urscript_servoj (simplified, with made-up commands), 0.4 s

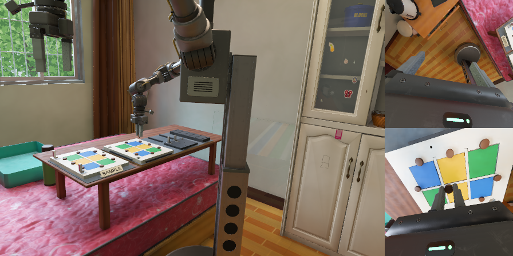R joints 63 57 -93 102 -68 -19 78, 423 -397 893, 0 0 -100, -81 59 0, 20. L joints -16 133 16 105 -72 38 124, 420 506 1311, 0 0 -100, 0 -100 0, 110. Torso joints 888. Base. Camera 45 1178 1337, 3 -97 -24, -100 -4 5
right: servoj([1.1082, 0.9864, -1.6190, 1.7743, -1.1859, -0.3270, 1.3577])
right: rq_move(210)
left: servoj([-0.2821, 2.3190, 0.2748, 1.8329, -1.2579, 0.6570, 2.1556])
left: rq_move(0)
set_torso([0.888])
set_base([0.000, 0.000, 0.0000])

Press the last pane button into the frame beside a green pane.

right: servoj([1.1935, 0.7252, -1.6325, 1.3991, -1.2106, -0.2225, 1.2698])
right: rq_move(254)
left: servoj([-0.2803, 2.3202, 0.2748, 1.8323, -1.2593, 0.6595, 2.1547])
set_base([0.000, 0.000, 0.0005])
